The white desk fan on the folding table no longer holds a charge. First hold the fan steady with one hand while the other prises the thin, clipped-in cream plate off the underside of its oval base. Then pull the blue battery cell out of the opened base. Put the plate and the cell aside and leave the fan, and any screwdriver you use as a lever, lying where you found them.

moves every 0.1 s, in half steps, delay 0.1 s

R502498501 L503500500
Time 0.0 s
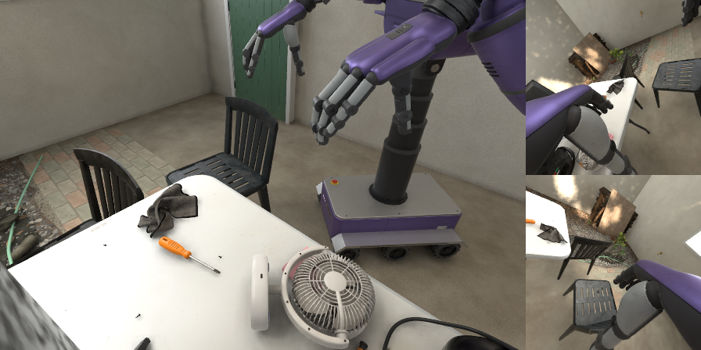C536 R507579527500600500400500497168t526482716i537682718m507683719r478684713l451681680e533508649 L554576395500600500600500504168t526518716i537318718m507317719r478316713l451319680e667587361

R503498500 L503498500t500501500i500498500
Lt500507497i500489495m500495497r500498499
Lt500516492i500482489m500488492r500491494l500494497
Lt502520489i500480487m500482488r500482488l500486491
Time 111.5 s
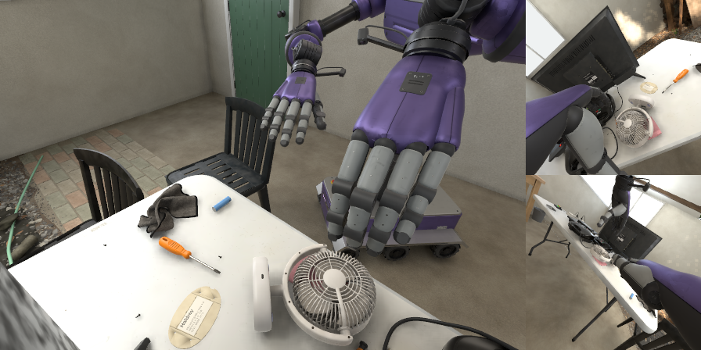C536 R526620457492595469474468409051t597682630i547751669m507768678r469753670l430715649e544569631 L544586345499600496557504582168t527544701i537294701m507293702r478292696l451296662e686524343

done
